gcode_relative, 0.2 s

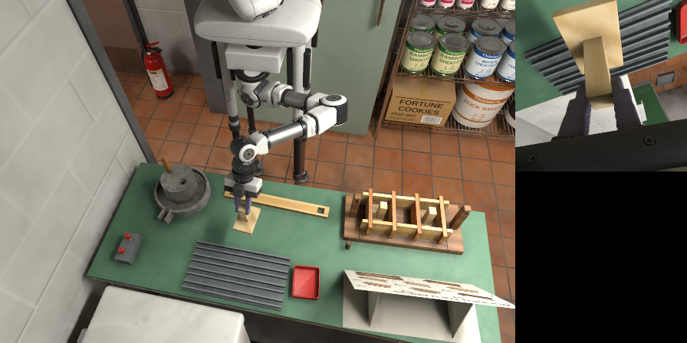R 742 71 226, 41 0 -91, 13 99 6, 23. Base. Camera 1321 320 1321, -55 -17 -82, -22 97 -6

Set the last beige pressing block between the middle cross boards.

G91 G1 X-13.4 Y46.5 Z6.0 A0.6 B0.6 C0.8 S0.0
